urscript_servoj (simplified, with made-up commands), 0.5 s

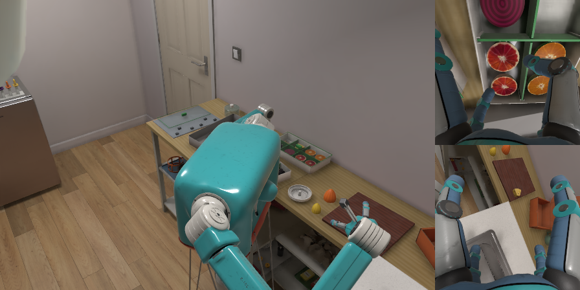R joints 59 44 -22 106 105 -85 67, 425 -96 410, -4 77 -64, 100 3 -4, 126, tips 0 -73 123, 72 0 123, 0 72 123, -72 0 123. L joints -47 29 66 97 54 -102 36, -94 687 92, -5 -1 -100, 11 -99 1, 58, tips 0 35 123, 96 0 108, 0 -36 123, -96 0 108. Torso joints 524. Base. Camera 363 -915 1172, -34 77 -54, 92 39 -3
right: servoj([1.0255, 0.7638, -0.3873, 1.8518, 1.8262, -1.4780, 1.1725])
right: rq_move(0)
right: set_thumb([0.000, -0.073, 0.123])
right: set_index([0.072, 0.000, 0.123])
right: set_middle([0.000, 0.072, 0.123])
right: set_ring([-0.072, 0.000, 0.123])
left: servoj([-0.8250, 0.5069, 1.1573, 1.6888, 0.9396, -1.7755, 0.6276])
left: rq_move(138)
left: set_thumb([0.000, 0.035, 0.123])
left: set_index([0.096, 0.000, 0.108])
left: set_middle([0.000, -0.036, 0.123])
left: set_ring([-0.096, 0.000, 0.108])
set_torso([0.524])
set_base([0.000, 0.000, 0.0000])

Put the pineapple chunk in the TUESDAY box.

left: rq_move(19)
left: set_thumb([0.000, 0.068, 0.125])
left: set_index([0.075, 0.000, 0.122])
left: set_middle([0.000, -0.068, 0.125])
left: set_ring([-0.075, 0.000, 0.122])
set_base([0.000, 0.000, 0.0002])
